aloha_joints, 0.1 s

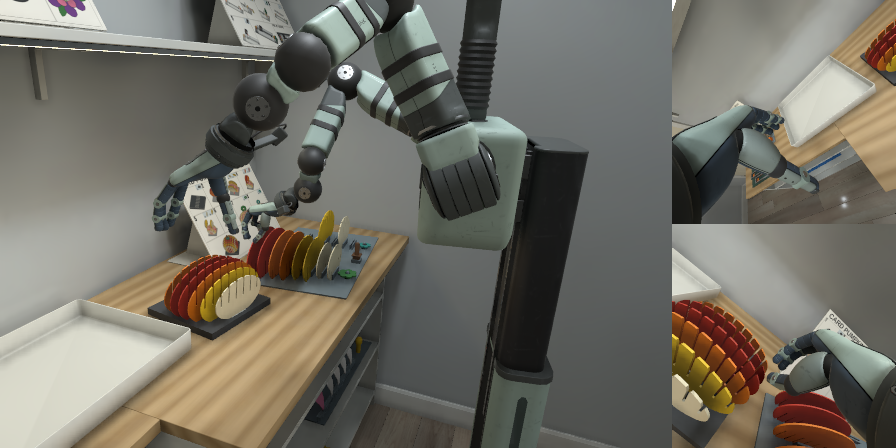R joints 121 13 29 116 37 44 21, 547 -151 180, 29 11 -95, 93 -27 25, 12, tips 12 27 104, 20 52 105, 6 52 106, -8 34 55. L joints 154 -13 -58 122 -55 -10 -15, 440 349 385, 0 0 -100, -100 0 0, 81, tips 13 10 103, 18 -89 104, 3 -89 105, -11 -90 102. Torso joints 818. Base. Camera 142 951 607, 16 -94 -31, -98 -18 4
[2.691, -0.222, -1.005, 2.130, -0.957, -0.170, -0.256, 1.00, 0.013, 0.010, 0.103, 0.018, -0.089, 0.104, 0.003, -0.089, 0.105, -0.011, -0.090, 0.102, 2.106, 0.219, 0.499, 2.020, 0.648, 0.775, 0.368, 0.15, 0.012, 0.027, 0.104, 0.020, 0.052, 0.105, 0.006, 0.052, 0.106, -0.008, 0.034, 0.055, 0.818, 0.000, 0.000, 0.000]

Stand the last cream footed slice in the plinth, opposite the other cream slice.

[2.692, -0.223, -1.006, 2.131, -0.957, -0.170, -0.256, 1.00, 0.013, 0.010, 0.103, 0.018, -0.089, 0.104, 0.003, -0.089, 0.105, -0.011, -0.090, 0.102, 2.197, 0.409, 0.323, 2.094, 0.330, 0.747, 0.025, 0.15, 0.012, 0.027, 0.104, 0.020, 0.052, 0.105, 0.006, 0.052, 0.106, -0.008, 0.033, 0.055, 0.818, 0.000, 0.000, 0.000]
